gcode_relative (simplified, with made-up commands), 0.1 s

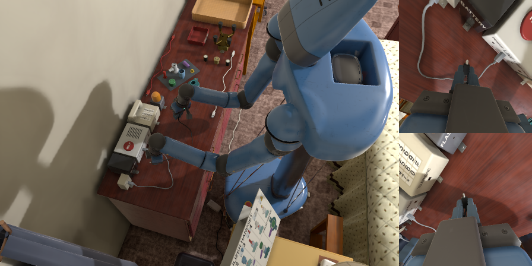R 533 -120 72, 27 2 -96, -70 -68 -21, 13. L 603 151 72, 19 -2 -98, 33 -94 9, 13. Base. Camera 277 753 1470, 8 -49 -87, -99 -11 -3

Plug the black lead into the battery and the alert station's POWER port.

T1 G91 G1 X13.9 Y23.7 Z0.0 A0.7 B-0.5 C4.4 S0.0
T2 G91 G1 X9.0 Y12.6 Z0.0 A-0.5 B0.1 C-3.8 S0.0
